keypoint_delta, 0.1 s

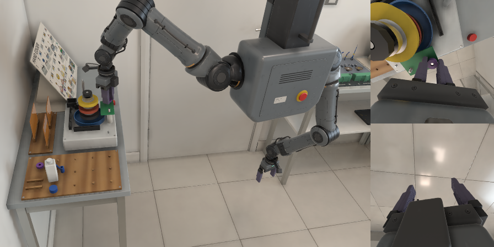R 574 1398 1374, 0 100 0, 87 0 49, 94. L -260 843 1234, 0 100 0, 37 0 93, 25. Base. Camera 1777, 5 61 79, 100 -8 0

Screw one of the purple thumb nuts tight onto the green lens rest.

R500500500 L500500500499500471501500529 B500500500
